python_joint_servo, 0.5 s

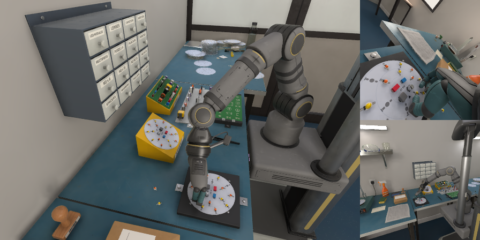R joints -32 25 12 101 40 38 -82, 341 384 14, 0 0 -100, -10 100 0, 12, tips 14 21 91, 14 55 92, 5 37 61. Torso joints 367. Base. Camera 325 704 488, 18 -80 -58, -97 -22 1
arm.servo_j([-0.567, 0.428, 0.210, 1.761, 0.706, 0.671, -1.426])
arm.gripper.move(0.012)
arm.move_thumb(0.014, 0.021, 0.091)
arm.move_index(0.014, 0.055, 0.092)
arm.move_middle(0.005, 0.037, 0.061)
torso.move(0.367)
base.move(0.000, 0.000, 0.000)

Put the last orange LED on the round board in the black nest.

arm.servo_j([-0.576, 0.409, 0.192, 1.735, 0.682, 0.696, -1.369])
arm.move_index(0.014, 0.057, 0.092)
